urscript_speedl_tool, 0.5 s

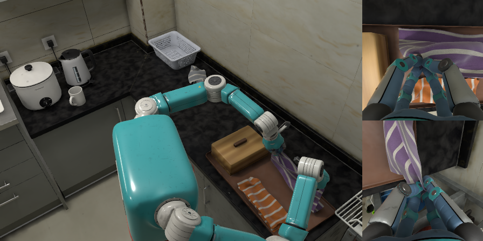R 456 1077 743, 41 86 31, 90 -33 -30, 0, tips 0 -2 123, 8 0 128, 0 6 128, -7 0 128. L 339 1102 934, 34 93 10, 92 -31 -25, 1, tips 0 7 123, 9 0 124, 0 -8 124, -7 0 124. Base. Camera 1259, -5 69 72, 100 7 0

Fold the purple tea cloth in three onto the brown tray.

speedl(in_tool([-0.051, -0.049, 0.008, 0.05, -0.06, 0.00]), a=5) # right
rq_move(255) # right
set_thumb([0.000, 0.000, 0.000]) # right
set_index([0.000, 0.000, 0.000]) # right
set_middle([0.000, 0.000, 0.000]) # right
set_ring([0.000, 0.000, 0.000]) # right
speedl(in_tool([-0.046, -0.052, 0.020, 0.08, -0.04, 0.00]), a=5) # left
rq_move(255) # left
set_thumb([0.000, 0.000, 0.000]) # left
set_index([0.000, 0.000, 0.000]) # left
set_middle([0.000, 0.000, 0.000]) # left
set_ring([0.000, 0.000, 0.000]) # left
set_base([0.000, 0.000, 0.000])
